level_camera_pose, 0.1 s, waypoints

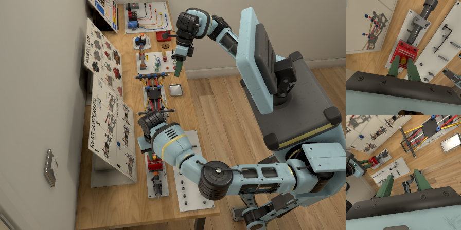R 26 842 1049, -17 96 -23, 17 26 95, 56. L -71 1042 746, 0 100 0, 94 0 35, 21. Base. Camera 1147, 0 73 68, 100 0 0
R507711512483596477517526595056 L482761436500600500594500535021 B500500500

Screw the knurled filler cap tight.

L482760436500600500581500559021 B500501500
